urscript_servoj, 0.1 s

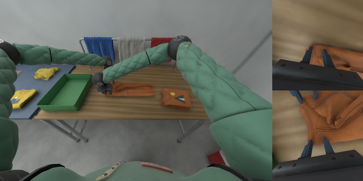R joints 94 1 -112 98 -105 70 102, 665 244 27, 26 0 -97, 1 -100 1, 35. L joints 99 40 -120 94 -78 70 48, 800 243 28, -14 -1 -99, 0 -100 0, 34. Torso joints 651. Base. Head 0 46. Camera 146 5 611, 69 0 -73, 0 -100 0
servoj([1.6432, 0.0254, -1.9601, 1.7176, -1.8412, 1.2206, 1.7738]) # right
rq_move(174) # right
servoj([1.7241, 0.7046, -2.0958, 1.6400, -1.3674, 1.2233, 0.8452]) # left
rq_move(177) # left
set_torso([0.651])
set_base([0.000, 0.000, 0.0000])
set_head([-0.0002, 0.8023])

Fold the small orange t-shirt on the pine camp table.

servoj([1.6365, 0.0236, -1.9642, 1.7141, -1.8468, 1.2183, 1.7749]) # right
rq_move(181) # right
servoj([1.7165, 0.7026, -2.0963, 1.6366, -1.3727, 1.2177, 0.8453]) # left
set_torso([0.650])
